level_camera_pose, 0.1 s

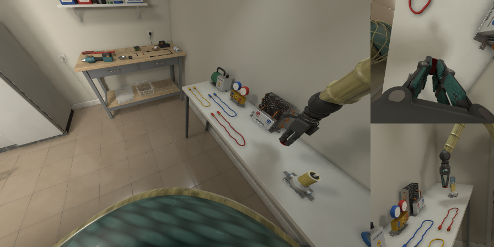R 514 505 373, 1 100 1, 88 -1 48, 14. Camera 1506, 0 72 69, 100 0 0
R628626343501600501588499548014

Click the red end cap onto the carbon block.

R632623330501600501589499545008
